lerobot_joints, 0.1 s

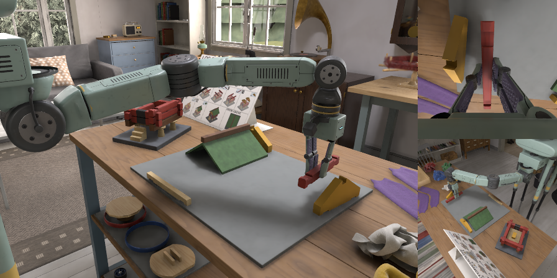R joints 2 100 93 58 80 93 113, 791 -337 878, 0 0 -100, -14 99 0, 19. Torso joints 618. Base. Camera 112 -749 1253, 58 73 -37, 78 -62 0
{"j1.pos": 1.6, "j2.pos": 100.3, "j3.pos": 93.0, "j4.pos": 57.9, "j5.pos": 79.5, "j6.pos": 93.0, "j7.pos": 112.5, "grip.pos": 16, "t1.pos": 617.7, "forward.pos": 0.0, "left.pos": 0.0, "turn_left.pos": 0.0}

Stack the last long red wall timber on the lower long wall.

{"j1.pos": -2.3, "j2.pos": 101.2, "j3.pos": 92.5, "j4.pos": 63.1, "j5.pos": 79.2, "j6.pos": 93.1, "j7.pos": 110.7, "grip.pos": 8, "t1.pos": 617.7, "forward.pos": 0.0, "left.pos": 0.0, "turn_left.pos": 0.0}
